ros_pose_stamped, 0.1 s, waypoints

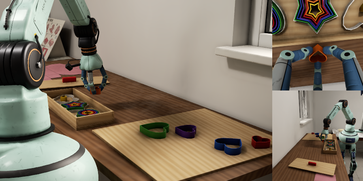R 380 -420 929, 4 -15 -99, 80 -59 12, 28, tips 0 -21 147, 19 11 146, -20 12 146. Base. Camera -955 249 1325, 81 -53 -26, -54 -84 0
pose: {position: {x: 0.3803, y: -0.4196, z: 0.9287}, orientation: {x: 0.893, y: 0.445, z: -0.015, w: 0.074}}
gripper: {position: 0.0280}
thumb: {thumb_x: 0.0000, thumb_y: -0.0209, thumb_z: 0.1467}
index: {index_x: 0.0189, index_y: 0.0112, index_z: 0.1459}
middle: {middle_x: -0.0198, middle_y: 0.0120, middle_z: 0.1464}
base: {forward: 0.0000, left: 0.0000, turn_left: 0.000}

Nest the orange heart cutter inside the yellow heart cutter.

pose: {position: {x: 0.4339, y: -0.3880, z: 0.9281}, orientation: {x: 0.901, y: 0.428, z: -0.013, w: 0.070}}
gripper: {position: 0.0134}
thumb: {thumb_x: 0.0000, thumb_y: -0.0163, thumb_z: 0.1447}
index: {index_x: 0.0148, index_y: 0.0086, index_z: 0.1443}
middle: {middle_x: -0.0143, middle_y: 0.0079, middle_z: 0.1441}
base: {forward: 0.0003, left: -0.0001, turn_left: 0.001}
